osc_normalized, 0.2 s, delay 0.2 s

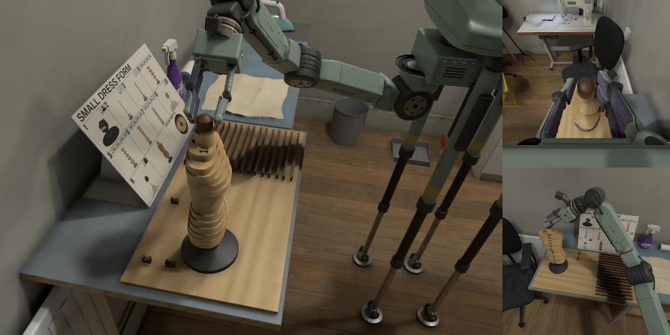R 754 495 390, 9 83 -55, 99 -11 -1, 38. Base. Camera 643 1059 756, 3 -76 -65, -100 -8 4

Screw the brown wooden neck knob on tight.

[-0.003, -0.005, 0.004, 0.011, -0.006, 0.068, 0.37, 0.000, 0.000, 0.000]
